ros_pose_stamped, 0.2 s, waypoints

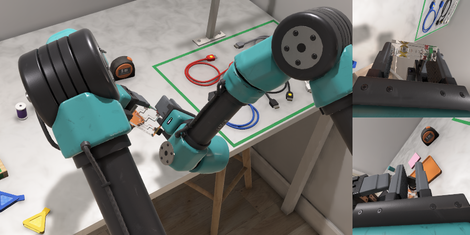R 666 29 155, 99 13 -11, 3 -78 -63, 17. L 672 110 149, 23 -73 -64, 17 -62 77, 60. Camera -127 389 990, 63 -31 -71, -36 -93 9
right_pose: {position: {x: 0.6664, y: 0.0289, z: 0.1555}, orientation: {x: -0.715, y: 0.205, z: -0.614, w: 0.264}}
right_gripper: {position: 0.0166}
left_pose: {position: {x: 0.6722, y: 0.1099, z: 0.1487}, orientation: {x: 0.898, y: 0.125, z: 0.069, w: 0.417}}
left_gripper: {position: 0.0596}

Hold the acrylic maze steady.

right_pose: {position: {x: 0.6653, y: 0.0295, z: 0.1547}, orientation: {x: -0.736, y: 0.246, z: -0.594, w: 0.212}}
right_gripper: {position: 0.0000}
left_pose: {position: {x: 0.6726, y: 0.1085, z: 0.1493}, orientation: {x: 0.897, y: 0.126, z: 0.069, w: 0.417}}
left_gripper: {position: 0.0497}
